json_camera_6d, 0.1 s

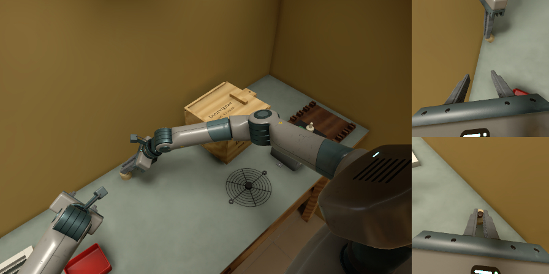R -319 124 1171, -69 44 58, 10 -73 67, 16. L -381 203 920, -30 2 95, 76 61 23, 63. Base. Camera 989, -2 -68 -73
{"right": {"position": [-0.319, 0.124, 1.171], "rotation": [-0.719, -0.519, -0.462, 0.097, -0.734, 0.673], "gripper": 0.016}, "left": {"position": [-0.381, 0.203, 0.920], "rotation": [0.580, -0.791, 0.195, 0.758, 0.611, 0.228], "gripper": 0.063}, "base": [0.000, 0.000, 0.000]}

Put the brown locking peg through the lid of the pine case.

{"right": {"position": [-0.319, 0.124, 1.171], "rotation": [-0.718, -0.519, -0.464, 0.097, -0.734, 0.672], "gripper": 0.000}, "left": {"position": [-0.381, 0.203, 0.920], "rotation": [0.580, -0.791, 0.195, 0.758, 0.612, 0.228], "gripper": 0.063}, "base": [0.000, 0.000, 0.000]}
